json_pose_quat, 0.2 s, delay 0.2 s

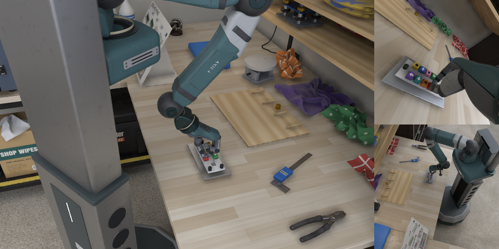R 250 -174 49, 0 0 -100, 70 -72 0, 0, tips 15 39 124, 16 54 124, 6 43 73. Base. Camera -430 -616 761, 64 49 -59, 62 -79 2
{"arm": {"position": [0.250, -0.174, 0.049], "rotation": [0.002, 0.927, 0.376, 0.001], "gripper": 0.000, "thumb": [0.015, 0.039, 0.124], "index": [0.016, 0.054, 0.124], "middle": [0.006, 0.043, 0.073]}, "base": [0.000, 0.000, 0.000]}

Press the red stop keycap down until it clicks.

{"arm": {"position": [0.249, -0.173, 0.045], "rotation": [0.000, 0.926, 0.376, -0.001], "thumb": [0.016, 0.048, 0.121], "index": [0.019, 0.045, 0.122], "middle": [0.006, 0.043, 0.069]}}
